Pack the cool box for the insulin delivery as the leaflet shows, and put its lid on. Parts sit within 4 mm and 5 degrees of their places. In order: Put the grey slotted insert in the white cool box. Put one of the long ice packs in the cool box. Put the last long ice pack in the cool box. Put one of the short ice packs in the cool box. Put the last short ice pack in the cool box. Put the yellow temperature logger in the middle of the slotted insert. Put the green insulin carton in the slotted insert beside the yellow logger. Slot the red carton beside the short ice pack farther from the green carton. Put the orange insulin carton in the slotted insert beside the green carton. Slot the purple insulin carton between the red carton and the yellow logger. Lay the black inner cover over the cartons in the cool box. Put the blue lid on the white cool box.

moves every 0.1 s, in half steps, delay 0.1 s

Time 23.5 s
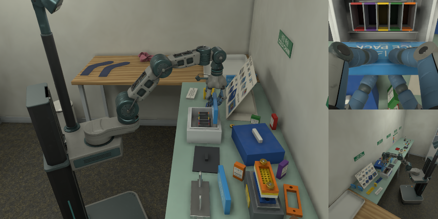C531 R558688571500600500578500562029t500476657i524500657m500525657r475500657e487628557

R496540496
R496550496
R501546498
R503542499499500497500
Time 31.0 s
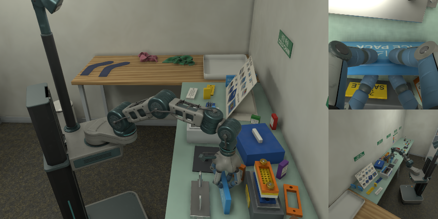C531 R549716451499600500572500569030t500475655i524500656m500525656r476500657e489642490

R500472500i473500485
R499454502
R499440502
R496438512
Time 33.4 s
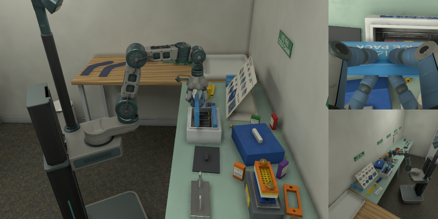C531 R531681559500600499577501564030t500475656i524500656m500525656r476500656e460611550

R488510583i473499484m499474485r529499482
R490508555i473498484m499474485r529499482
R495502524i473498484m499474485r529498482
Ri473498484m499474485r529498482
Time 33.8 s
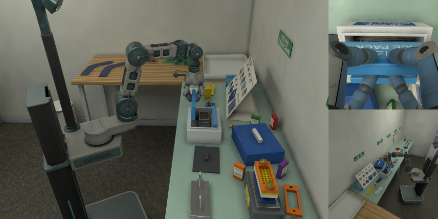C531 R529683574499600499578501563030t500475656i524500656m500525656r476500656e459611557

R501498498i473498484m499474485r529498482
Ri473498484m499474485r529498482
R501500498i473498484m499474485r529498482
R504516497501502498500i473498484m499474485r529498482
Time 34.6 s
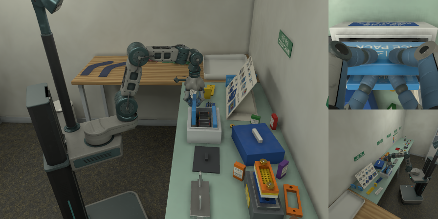C531 R530692574500600500578500562030t500475656i524500656m500525656r476500656e461612558

R496542498i473498484m498474485r530498482
R496538500i473498484m498474485r530498482
R495534502501500503500i473498484m498474485r530498482
R496528500i473498484m498474485r530498482
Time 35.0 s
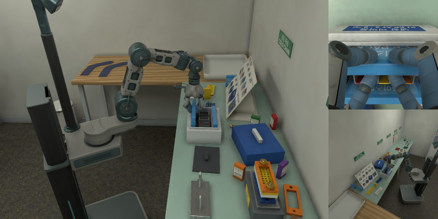C531 R529702574500600500578500562030t500475656i524500656m500525656r476500656e463613558

R498524499i473498484m498474485r530498482
R498520499i473498484m498474485r530498482
R498520499i473498484m498474485r530498482
R498518499499500497500i473498484m498474485r530498482
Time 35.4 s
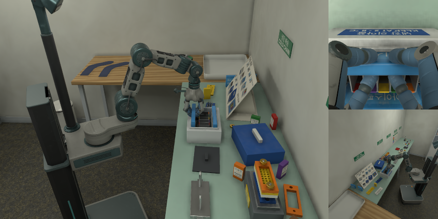C531 R529707574499600500578501562030t500475656i524500656m500525656r476500656e465613559

R500514500i473498484m498474485r530498482
Ri473498484m498474485r530498482
R500500500i473497484m498474485r530498482
Ri473497484m498474485r530498482
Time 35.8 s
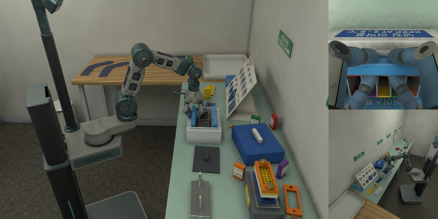C531 R529710574500600500578500562030t500475656i524500656m500525656r476500656e465614559

Ri473497484m498474485r530497481
Ri473497484m498474485r530497481
R500500500t500509497i486499493m499486494r516499492
Rt500501500i499500500m500501500r500500501
Rt500498500i502500500m500502500r498500500
Rt500497500i503500500m500503500r497500500
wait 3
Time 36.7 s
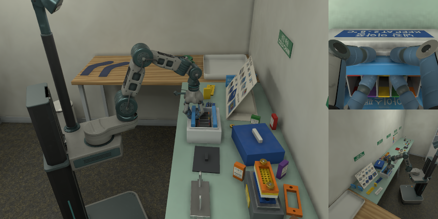C531 R529710574500600500578500562038t500472656i528500656m500528656r472500657e465614559

hold
R500492500t500500499
R500476500
R500460500
R499448502500502500500
R498450508496506498500t500499501i501500500m500501500r498500500
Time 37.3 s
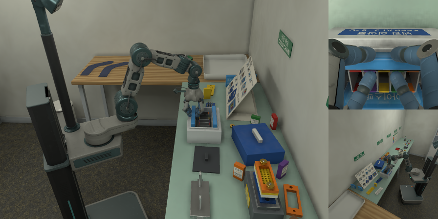C531 R529705574500600500578500562038t500472655i528500656m500529656r472500657e464613559

R495460520494512495500t500498502i502500501m500502501
R488470534492518494500t500497502i503500501m500503501r497500501
R481472548490522493500
R473476560488522492500
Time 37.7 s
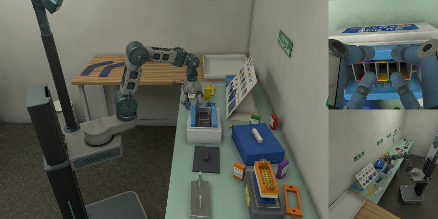C531 R527697578503600496583500556041t500470657i530500657m500530657r470500657e459612561

R465478570488520492500t500499500r499500500
R465482570488520492500
R471486568489522490500
R474490561491520491500
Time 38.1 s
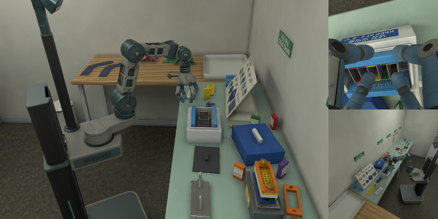C531 R521692591508599488591498542044t500468657i531500657m500531657r468500657e453612570

R480492550493518492500
R486494533494512495500
Ri501500500
R498498504
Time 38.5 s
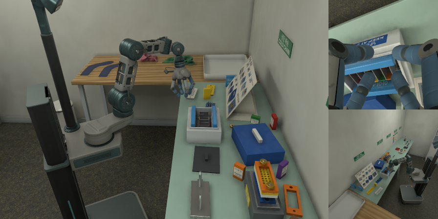C531 R517690602511598481595495530044t500468657i531500657m500531657r468500657e451613579

hold
R500500500
B500500501
B500500508
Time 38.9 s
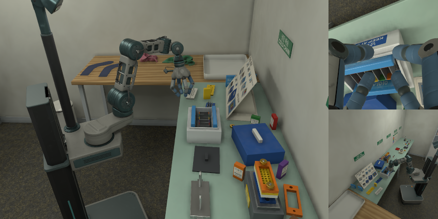C531 R517690602511597480595495530044t500468657i532500657m500531657r468500657e451613580

B500500521
R499500502 B500500537
R496500503 B500500551
B500500560
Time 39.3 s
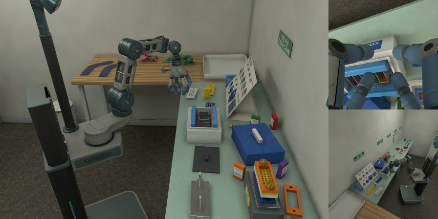C531 R512690610512597481593495536044t500468657i532500657m500531657r468500657e448613584

R497500501 B500500567
B500500570
B501500571
B501500568
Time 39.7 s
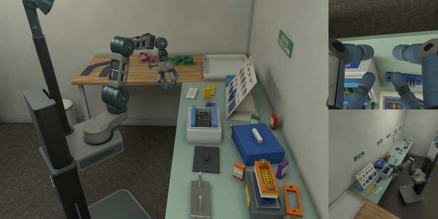C531 R493690633516597484584495553044t500468657i532500657m500531657r468500657e436613595

B501500562
B500500553
B500500541
R503500499 B500500527
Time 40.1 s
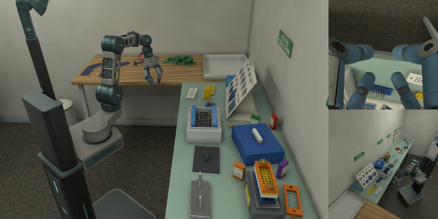C531 R471690651519597487573495569044t500468657i532500657m500531657r468500657e423613603

B501500512
R505500498 B504500505
B512500509
B521500521
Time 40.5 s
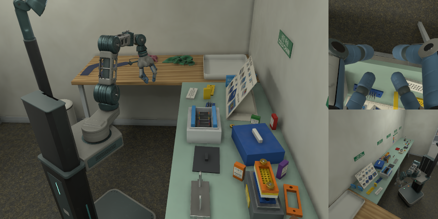C531 R466690656520597488569495572044t500468657i532500657m500531657r468500657e419613605

R500502504 B530501534
B538502545
R496500503 B545502551
B551503556
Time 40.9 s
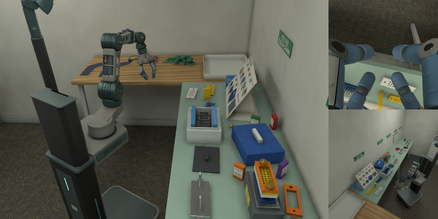C531 R463690672520597490563495578044t500468657i532500657m500531657r468500657e420613617

B557504562
B562505567
B566505568
B568505568
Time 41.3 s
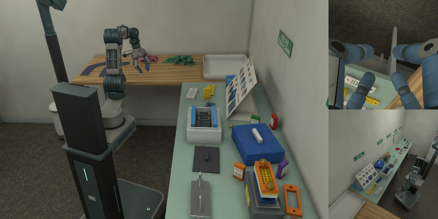C531 R449690704522597494548495588044t500468657i532500657m500531657r468500657e418613642

B568505569
R498500499 B567505568
B566505566
B563505561
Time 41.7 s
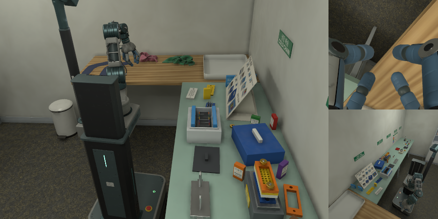C531 R427690738522597499528495596044t500468657i532500657m500531657r468500657e409613671

B558504557
B552504550
R501498498 B546503544
B539503536
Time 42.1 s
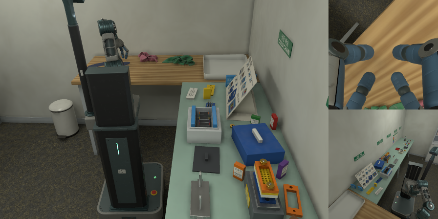C531 R402690764522597503509495599044t500468657i532500657m500531657r468500657e397613695

B531502528
B522502519
R503498499 B513501510
hold
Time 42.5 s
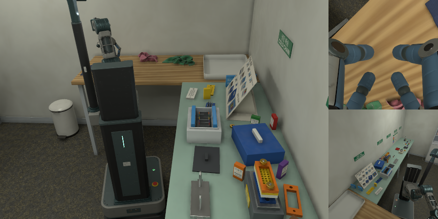C531 R387690776522597505500495600044t500468657i532500657m500531657r468500657e389613707

B501501497
B502501491
B504501485
R502502501 B506501477
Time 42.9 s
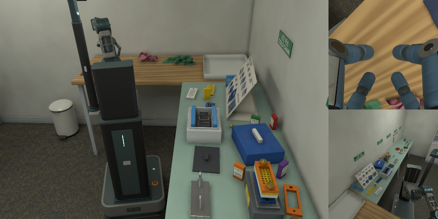C531 R388689777522597505500495600044t500468657i532500657m500531657r468500657e389613709

R503500499 B507501470
B509501463
R504500502 B511501456
B512501450
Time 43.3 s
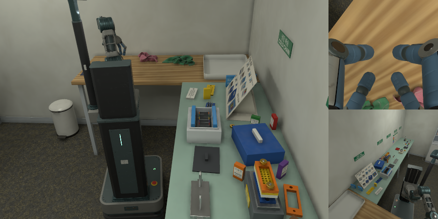C531 R400690782522597503509495600044t500468657i532500657m500531657r468500657e395613714

B513500443
B515500437
B517500432
R502500501500502500500 B518500427
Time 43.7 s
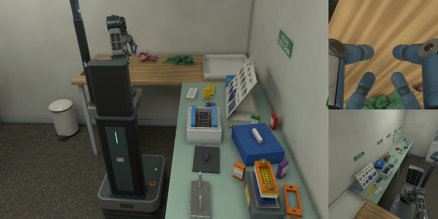C531 R423690789523597500524495597044t500468657i532500657m500531657r468500657e408613722

B518499422
B519499417
B520499415
B521499413
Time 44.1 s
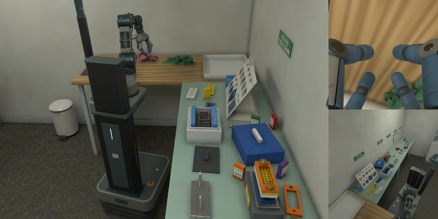C531 R456690792522597495544495590044t500468657i532500657m500531657r468500657e427613730

B522498410
B522498407
R503500499 B522498407
B522498408
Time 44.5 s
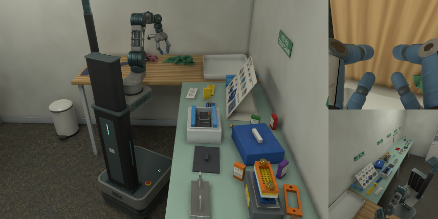C531 R494690788520597489565495576044t500468657i532500657m500531657r468500657e451613734

B523498408
B523498408
B522498409
B521498411
